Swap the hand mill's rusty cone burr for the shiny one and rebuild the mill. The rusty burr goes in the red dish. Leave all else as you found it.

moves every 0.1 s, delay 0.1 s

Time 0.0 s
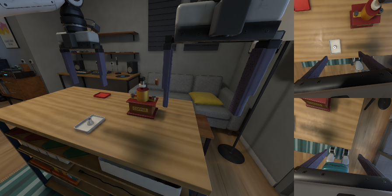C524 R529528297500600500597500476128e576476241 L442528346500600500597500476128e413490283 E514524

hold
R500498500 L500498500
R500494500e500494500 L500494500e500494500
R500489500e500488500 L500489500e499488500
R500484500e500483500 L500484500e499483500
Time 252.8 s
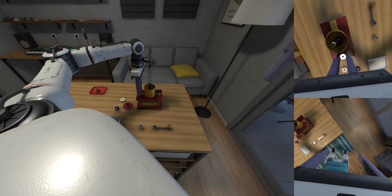C542 R563521274500600500569500427128e572470201 L488599376500600500464500407024e422536339 E547542

L500500500500554500500
L500500500500533500500
L500500500500511500500
hold
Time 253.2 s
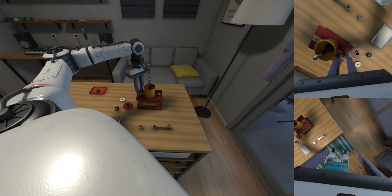C542 R563521274500600500569500427128e572470201 L488599376500600500423500436024e422536339 E547542

hold
L500500500500510500500
L500500500500520500500
L500500500500523500500
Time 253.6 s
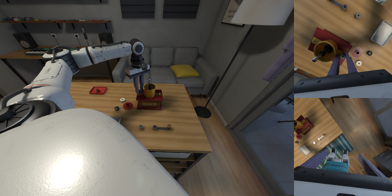C542 R563521274500600500569500427128e572470201 L488599376500600500414500449024e422537339 E547542

L500500500500522500500
Re500501500 L500500500500522500500e501497500
L500500500500522500500
L500500500500499500500
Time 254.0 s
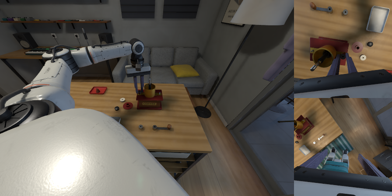C542 R563520274500600500569500427128e572470201 L488599376500600500402500479024e422536339 E547542

hold
hold
hold
hold
L500500500500507500500
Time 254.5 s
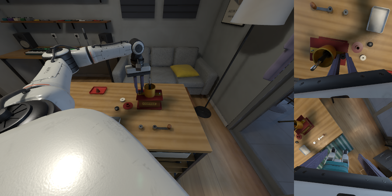C542 R563520274500600500569500427128e572470201 L488599376500600500404500471023e422536339 E547542

L500500500500515500500
L500500500500524500500
L500500500500529500500
L500500500500525500500
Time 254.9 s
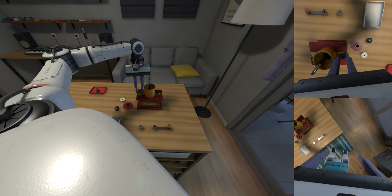C542 R563520274500600500569500427128e572470201 L488599376500600500400500496023e422536339 E547542

L500500500500519500510
L500500500500511500506
hold
hold
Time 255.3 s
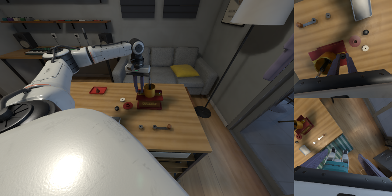C542 R563520274500600500569500427128e572470201 L488599376500600500401500517026e422536339 E547542

hold
hold
L500491500
L500482500
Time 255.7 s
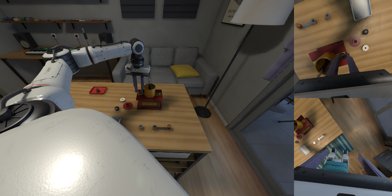C542 R563520274500600500569500427128e572470201 L488599376500600500402500518030e422536339 E547542

L500473500
L500468497500498501506
L502470485500489500500
L502479471500477500509
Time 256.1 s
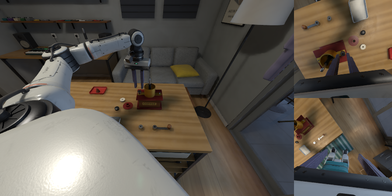C542 R563520274500600500569500427128e572470201 L488586374500600500401500515033e423534339 E547542

L502498460500464500500
L503517453499456500500
L503530452499452500500
L503537454499451500500
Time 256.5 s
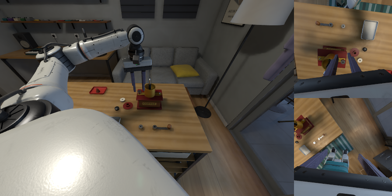C542 R563520274500600500569500427128e572470201 L489588356500600501408500460039e417535337 E547542

L503539455499452500500
L503540455499452500500e497504499
L503539456499452499500e501503501
L503537458499455499500e504504503
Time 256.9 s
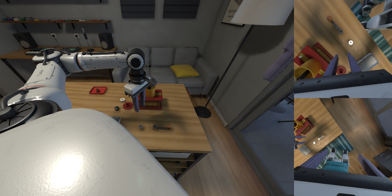C542 R563521274500600500569500428128e573470201 L491606337500600501458501409039e416538336 E547542

L502532469499468500500
L501526484499482500500
L500516494499492500500
L500506498
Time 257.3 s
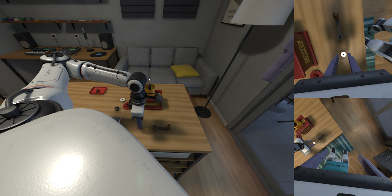C542 R563521274500600500569500427128e572470201 L492618325499600500498500400039e419540337 E547542

hold
hold
hold
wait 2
L501507501
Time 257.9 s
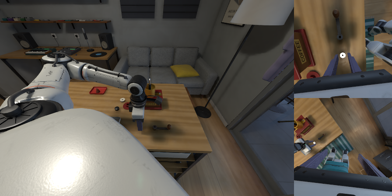C542 R563521274500600500569500427128e573470201 L492619325500600500499500400039e419540337 E547542

L501513501500500499461
L500510500
hold
L500500500
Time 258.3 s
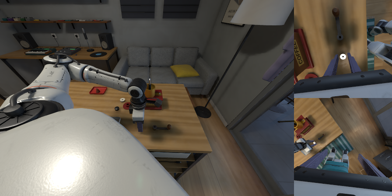C542 R563521274500600500569500427128e573470201 L492623326500600500499500400024e419541337 E547542

hold
hold
L500490500
L501480501500498500500
L505472508500486501500
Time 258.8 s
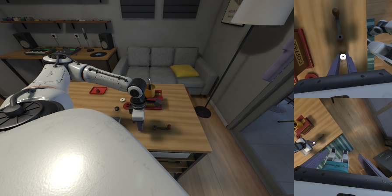C542 R563521274500600500569500427128e573470201 L492620326501600500499500400024e418540337 E547542

L510469517500473501500
L514471524500462500500
L517476528500454500500
Re500501500 L518479530500451500500e517492508
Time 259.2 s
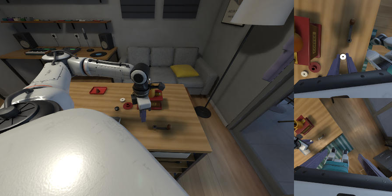C542 R563521274500600500569500427128e572470201 L496607334500600500544500410024e422538339 E547542

L518479531501450500500
L518479531501450500500
L518480530500450500500
L518480530500450500500
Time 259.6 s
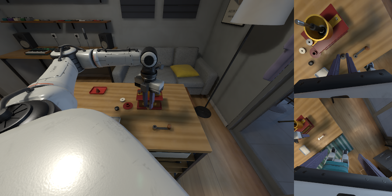C542 R563520274500600500569500427128e572470201 L504598347500600500594500465024e431535343 E547542

L518480530501450500500
L518480530501450500500e522489505
L518479530501450500500
L518479530501450500500
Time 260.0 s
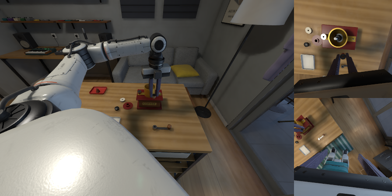C542 R563520274500600500569500427128e572470201 L512589361500600499592501540024e441531345 E547542

L517481530501451500500
L516490528501455500500
L514501523501462500500
L508516514501477500500e510503501
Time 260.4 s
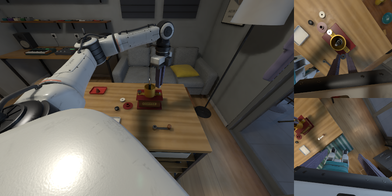C542 R563520274500600500569500427128e572470201 L519583373499600499544501590024e452529347 E547542

L502528505e500507501
L500527500e494509500
L500520499e496506500
L500510500
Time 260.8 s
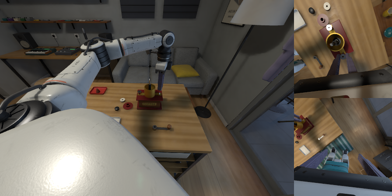C542 R563521274500600500569500427128e573470201 L521593375499600500532500595024e452532347 E547542

hold
hold
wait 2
L500501500
L500503499
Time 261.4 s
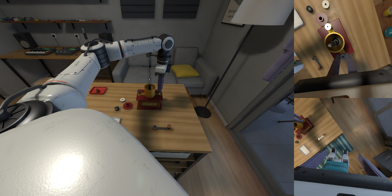C542 R563521274500600500569500427128e573470201 L521595375500600500532500595024e452532347 E547542

L500504499
L500504500
L500504500
L500505500
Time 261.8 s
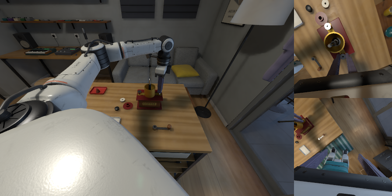C542 R563521274500600500569500427128e573470201 L521597375499600500532500595024e452533347 E547542

L500504500
L500504500
L500503500
hold
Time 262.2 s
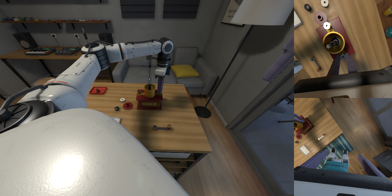C542 R563521274500600500569500427128e573470201 L521598375500600500532500595024e452534347 E547542

hold
L500501500500524500500
L500501500500548500500
L500501500500556500500
L500501500500556500500e500499500
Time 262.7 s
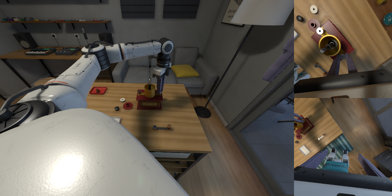C542 R563521274500600500569500427128e573470201 L521598375500600500571500571024e451535347 E547542

L500501500500557500500
L500501500500557500500
L500501500500557500500
L500501500500557500500e500498500
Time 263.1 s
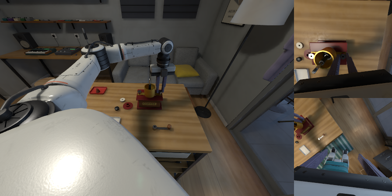C542 R563520274500600500569500427128e573470201 L521598375500600500600500493024e451535347 E547542

L500501500500557500500
L500501500500557500500
L500501500500557500500
L500501500500557500500e500500500
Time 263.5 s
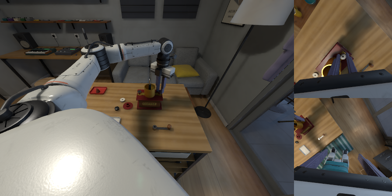C542 R563521274500600500569500427128e573470201 L521598375500600500559500419024e451535347 E547542

L500501500500557500500
L500501500500557500500
L499501500500558501500e502498500
L499501500500558501500
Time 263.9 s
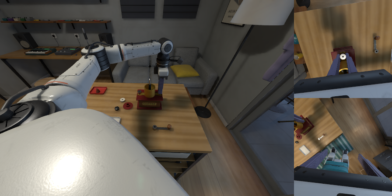C542 R563521274500600500569500427128e573470201 L521598375500600500477500403024e451535347 E547542

L500501500500557500500
L500501500500557500500
L500501500500557500500e500499500
L500501500500557500500
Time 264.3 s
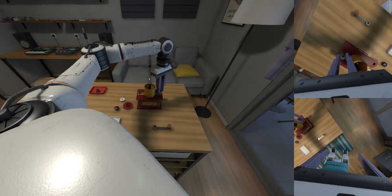C542 R563520274500600500569500428128e572469201 L521598375500600500411500455024e451534347 E547542

L500501500500557500500
L500501500500557500500
L500501500500557500500e501498500
L500501500500553500510
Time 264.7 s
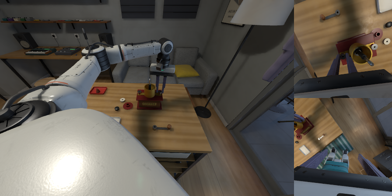C542 R563521274500600500569500427128e573470201 L521598375500600500407500538024e451535347 E547542

L500501500500533500506
L500501500500512500500
hold
L500500500500496500500
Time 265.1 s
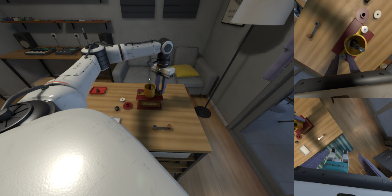C542 R563520274500600500569500427128e572470201 L521599375500600500430500572030e451535347 E547542

L500499500500475500500
L500498501500452500500
L500499501500442500500e500499500
L500500500500441500500
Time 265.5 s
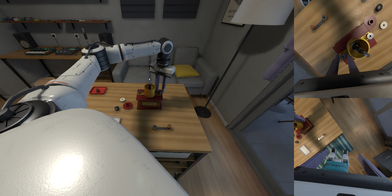C542 R563520274500600500569500428128e572470201 L521598375500600500405500531030e451535347 E547542

L500500500500441500500
L500500500500441500500e501497500
L500500500500441500500
L500499500500441500500
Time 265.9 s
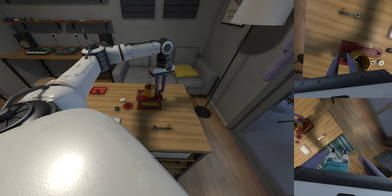C542 R563520274500600500569500427128e572470201 L521598375500600500416500445030e451534347 E547542

L500500499500441500500
L500501500500441500500e500499500
L500500500500441500500
L500499500500441500500
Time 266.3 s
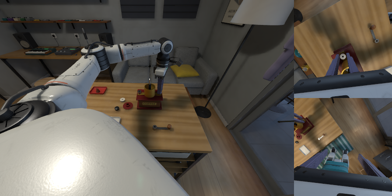C542 R563521274500600500569500428128e573470201 L521599375500600500490500400030e451535347 E547542

L500500500499441500500e501500500
L500500500499440500500
L500500500500440500500
L500500500500441500500e501496500
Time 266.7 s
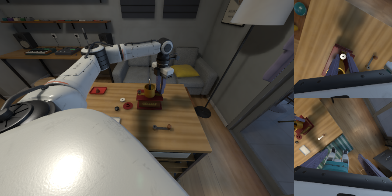C542 R563521274500600500569500427128e573470201 L521598375500600500572500431030e451535347 E547542

L500500500500441500500
L500500500500441500500
L500500500500441500500
L500500500500441500500
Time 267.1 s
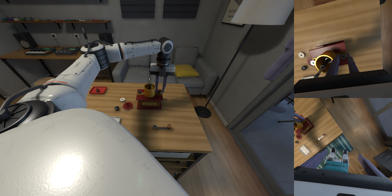C542 R563520274500600500569500428128e572470201 L521598375500600500599500513030e451534347 E547542

L500500500500441500500e501497500
L500500500500441500500
L500500500500441499500
L500500500500445500470
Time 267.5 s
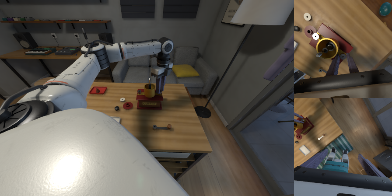C542 R563520274500600500569500427128e572470201 L521598375500600500552500585030e451534347 E547542

L500500500500466500500
L500500500500488500500
L500500500
hold
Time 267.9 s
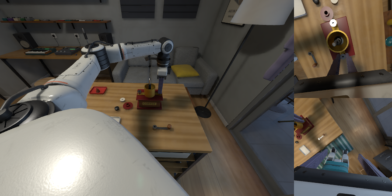C542 R563520274500600500569500427128e572470201 L521598375500600500513500599023e451534347 E547542

hold
L500500500500525500500e500498500
L500501500500550500500
L500501500500558500500
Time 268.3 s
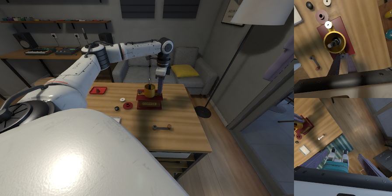C542 R563521274500600500569500427128e573470201 L521598375500600500548500588023e451534347 E547542

L500501500500559500500e500500500
L500501500500559500500
L500501500500559500500
L500501500500559500500e500499500
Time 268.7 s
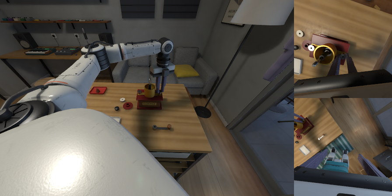C542 R563520274500600500569500427128e573470201 L521598375500600500598500518023e451535347 E547542

L500501500500559500500
L500501500500560500500
L500501500500560500500
L500501500500559500500e500499500
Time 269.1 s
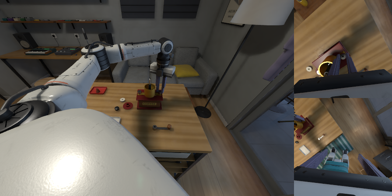C542 R563520274500600500569500427128e573470201 L521598375500600500575500434023e451535347 E547542

L499501500500559500500
L499501500500559500500
L499501500500559500500e500500500
L500501500500559501500
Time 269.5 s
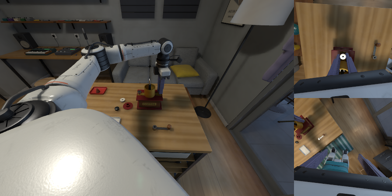C542 R563521274500600500569500427128e573470201 L521598375501600500496500400023e451535347 E547542

L499501500500559501500
L499501500500559500500e500498500
L499501500500559500500
L499501500500560500500
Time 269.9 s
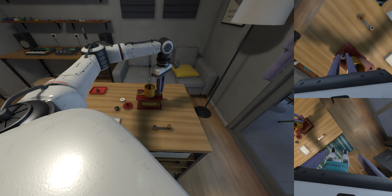C542 R563520274500600500569500427128e572470201 L521598375500600500420500440023e451534347 E547542

L500501500500560500500
L500501500500559500500
L500501500500559500500e501497500
L500501500500559500500
